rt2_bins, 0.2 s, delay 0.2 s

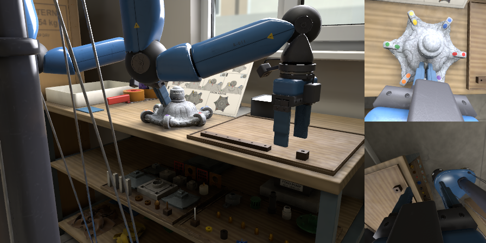R 158 -526 99, 0 0 -100, -93 37 0, 71. L 455 -53 89, 43 -19 -89, -40 -92 0, 9. Base. Camera -498 -594 296, 87 43 -25, 44 -90 -1

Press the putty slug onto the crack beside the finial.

0 128 128 128 128 128 128 63 128 128 128 128 128 128 191 128 128 128
